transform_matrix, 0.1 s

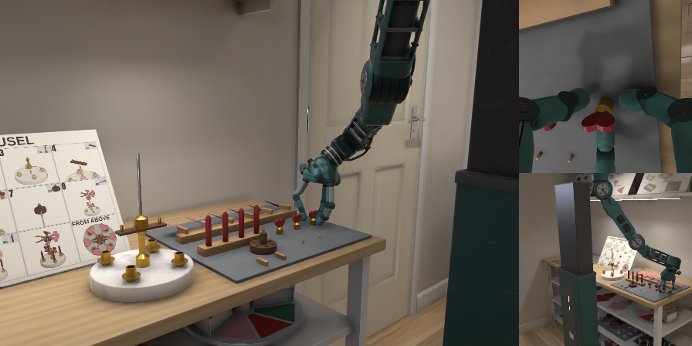R 444 -143 827, 0 24 -97, -64 -74 -18, 33, tips 0 -26 152, 20 12 151, -23 13 152. Base. Camera -368 689 1162, 77 -61 -18, -62 -78 0
matrix: 0.765 -0.644 -0.003 0.444 -0.624 -0.744 0.239 -0.143 -0.156 -0.182 -0.971 0.827; gripper: 0.033; thumb: 0.000 -0.026 0.152; index: 0.020 0.012 0.151; middle: -0.023 0.013 0.152
base: 0.000 0.000 0.000

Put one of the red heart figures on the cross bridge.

matrix: 0.765 -0.644 -0.007 0.443 -0.623 -0.743 0.245 -0.140 -0.163 -0.183 -0.970 0.824; gripper: 0.030; thumb: 0.000 -0.022 0.152; index: 0.018 0.011 0.152; middle: -0.020 0.011 0.152
